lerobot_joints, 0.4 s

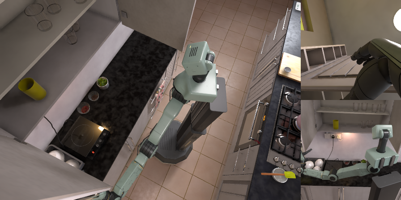R joints -62 58 41 -146 -80 50, 572 546 673, 61 -68 41, 4 54 84, 115, tips 19 -13 147, 27 125 149, 5 126 150, -16 126 145. Torso joints 830. Camera 224 496 1577, 5 -42 -91, -99 -12 0
{"j1.pos": -62.0, "j2.pos": 57.8, "j3.pos": 40.5, "j4.pos": -146.0, "j5.pos": -80.1, "j6.pos": 49.7, "grip.pos": 100, "thumb_x.pos": 19.2, "thumb_y.pos": -13.1, "thumb_z.pos": 147.2, "index_x.pos": 27.0, "index_y.pos": 125.3, "index_z.pos": 149.0, "middle_x.pos": 5.2, "middle_y.pos": 126.1, "middle_z.pos": 149.7, "ring_x.pos": -16.5, "ring_y.pos": 126.0, "ring_z.pos": 145.3, "t1.pos": 830.5}

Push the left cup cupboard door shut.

{"j1.pos": -62.0, "j2.pos": 58.5, "j3.pos": 39.5, "j4.pos": -146.2, "j5.pos": -80.9, "j6.pos": 49.6, "grip.pos": 100, "thumb_x.pos": 19.2, "thumb_y.pos": -13.4, "thumb_z.pos": 147.8, "index_x.pos": 27.0, "index_y.pos": 125.3, "index_z.pos": 149.3, "middle_x.pos": 5.2, "middle_y.pos": 126.2, "middle_z.pos": 149.6, "ring_x.pos": -16.4, "ring_y.pos": 125.6, "ring_z.pos": 145.3, "t1.pos": 830.5}
